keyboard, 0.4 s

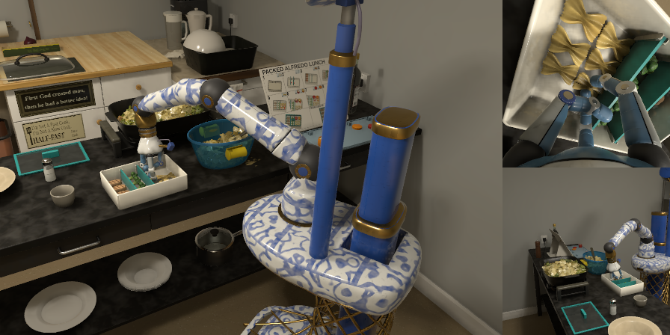R -324 834 1384, 11 98 -18, -83 -1 -56, 23, tips 0 28 102, 13 8 146, -14 7 147. Base. Camera 1690, 1 50 87, 100 -2 0

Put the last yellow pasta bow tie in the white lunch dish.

> z5 thumb 0 0 1 index 8 3 2 middle -8 3 2
